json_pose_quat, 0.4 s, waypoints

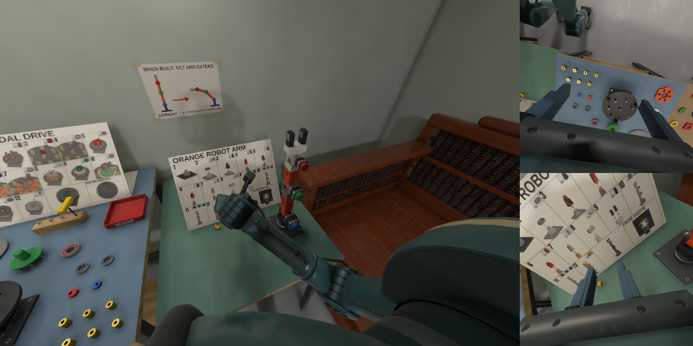R 500 -106 190, 72 -15 -68, -39 -90 -21, 33. L 274 393 379, 0 0 -100, 0 100 0, 110. Base. Head -22 38. Camera 109 -32 622, 73 -29 -62, -37 -93 0
{"right": {"position": [0.500, -0.106, 0.190], "rotation": [0.018, -0.887, 0.227, -0.402], "gripper": 0.033}, "left": {"position": [0.274, 0.393, 0.379], "rotation": [0.000, -0.001, 1.000, 0.001], "gripper": 0.110}, "base": [0.000, 0.000, 0.000], "head": [-0.383, 0.667]}

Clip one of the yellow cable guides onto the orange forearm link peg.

{"right": {"position": [0.559, -0.033, 0.053], "rotation": [-0.043, -0.950, 0.255, -0.175]}, "left": {"rotation": [0.000, -0.001, 1.000, 0.000]}, "head": [-0.381, 0.667]}
